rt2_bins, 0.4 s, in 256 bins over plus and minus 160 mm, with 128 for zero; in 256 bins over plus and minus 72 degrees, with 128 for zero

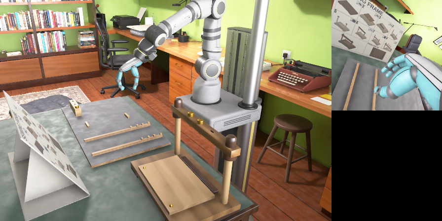R 471 44 265, 5 9 -99, 89 -45 0, 32, tips 13 17 104, 20 62 105, 5 61 105. Base. Camera 829 976 620, -44 -79 -42, -87 49 0

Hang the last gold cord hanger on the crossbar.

0 156 44 112 129 128 128 151 128 128 128 128 128 128 128 128 128 128 128 128
